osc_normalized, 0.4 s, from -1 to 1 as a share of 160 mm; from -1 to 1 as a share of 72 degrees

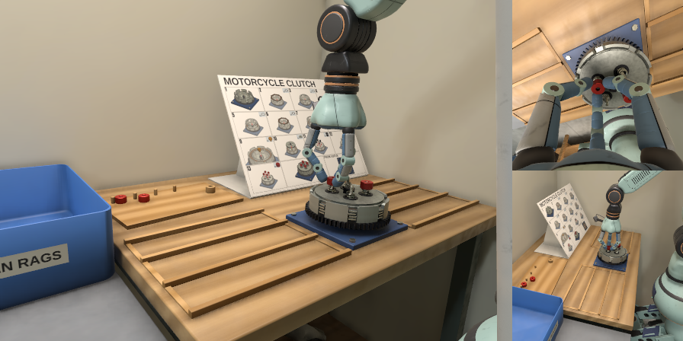R 300 47 92, 0 0 -100, -69 -72 0, 19, tips 0 -17 146, 15 9 146, -16 9 147. Base. Camera -197 486 258, 85 -47 -24, -48 -88 4

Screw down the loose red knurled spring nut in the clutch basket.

[0.002, 0.000, 0.006, 0.000, -0.001, 0.710, 0.68, 0.000, 0.000, 0.000, 0.000, 0.000, 0.000, 0.000, 0.000, 0.000, 0.000, 0.000, 0.000]
